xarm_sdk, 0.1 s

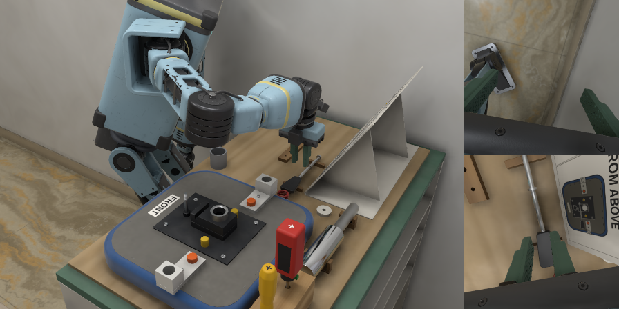R 419 -312 927, 5 6 -100, 86 -51 1, 23. L -24 280 340, -4 9 -100, 50 87 6, 110. Base. Camera 313 -1421 1648, -6 84 -54, 100 7 0
right.set_servo_cartesian([418.9, -311.9, 927.5, 179.6, -4.5, 59.5])
right.set_gripper_position(179)
left.set_servo_cartesian([-23.6, 279.7, 340.5, 176.7, -4.7, 150.3])
left.set_gripper_position(850)
base.move(0.0, 0.0, 0.0)

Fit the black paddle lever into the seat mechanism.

right.set_servo_cartesian([436.9, -281.5, 910.2, 179.8, -1.2, 59.5])
left.set_servo_cartesian([-24.1, 279.4, 340.5, 176.7, -4.7, 150.3])
